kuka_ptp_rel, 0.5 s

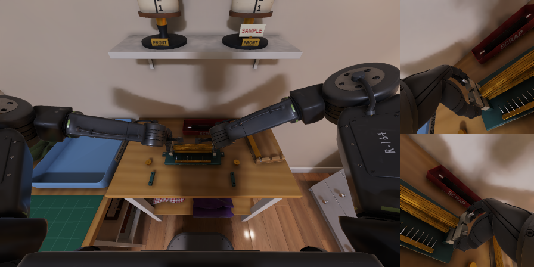R joints 105 22 -128 114 49 -66 116, 499 -69 90, 0 -1 -100, 99 -13 0, 52, tips 12 3 104, 20 75 105, 5 62 106, -8 34 54, -18 33 49. L joints 98 42 -121 120 42 -67 102, 500 143 92, 0 -1 -100, -99 -11 0, 58, tips 13 -2 104, 20 -74 105, 5 -71 105, -8 -34 54, -18 -33 48. Torso joints 718. Base. Head 0 49. Camera 133 1 585, 66 0 -75, 0 -100 0

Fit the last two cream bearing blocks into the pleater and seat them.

R: PTP_REL {A1 3.81, A2 -0.79, A3 3.26, A4 0.71, A5 5.64, A6 -0.95, A7 -3.66}
R: GRIP(75.1)
R: SET_thumb({thumb_x 0.9, thumb_y -6.8, thumb_z 0.1})
R: SET_index({index_x 0.0, index_y 8.4, index_z 0.0})
R: SET_middle({middle_x 0.0, middle_y 19.5, middle_z 0.0})
R: SET_ring({ring_x 0.1, ring_y -0.2, ring_z 2.1})
R: SET_little({little_x -0.6, little_y 0.2, little_z 1.1})
L: PTP_REL {A1 6.46, A2 8.98, A3 -0.67, A4 12.08, A5 2.17, A6 -4.05, A7 -1.33}
L: GRIP(74.0)
L: SET_thumb({thumb_x -0.1, thumb_y 5.8, thumb_z 0.0})
L: SET_index({index_x 0.0, index_y -7.2, index_z 0.0})
L: SET_middle({middle_x 0.0, middle_y -9.8, middle_z 0.0})
L: SET_little({little_x 0.7, little_y -0.2, little_z 1.2})
SET_torso({t1 2.5})
